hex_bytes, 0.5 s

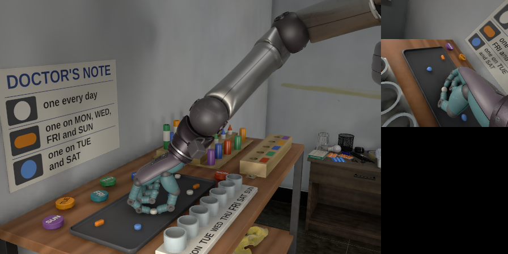R -77 362 701, 0 100 0, -100 0 -3, 4, tips 18 33 105, 18 59 107, 7 44 72, -10 40 64, -21 39 58. Base. Camera 362, 0 24 97, 100 0 0

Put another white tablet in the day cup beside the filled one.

9477126278048007C6FEF7FF8158048037E38008018027C68018007DA7FC7FC7DD800800800
